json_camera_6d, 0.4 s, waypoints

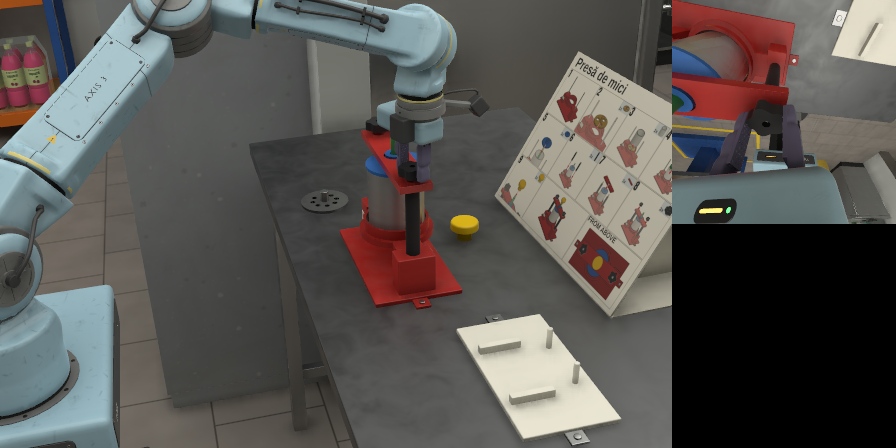R 122 -75 1248, 5 88 48, 56 37 -74, 36. Base. Camera 736, -5 -88 -47
{"arm": {"position": [0.122, -0.075, 1.248], "rotation": [0.829, -0.304, 0.469, 0.557, 0.369, -0.745], "gripper": 0.036}, "base": [0.000, 0.000, 0.000]}

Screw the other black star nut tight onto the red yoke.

{"arm": {"position": [0.118, -0.074, 1.246], "rotation": [0.937, -0.209, 0.278, 0.344, 0.430, -0.835], "gripper": 0.000}, "base": [0.000, 0.000, 0.000]}
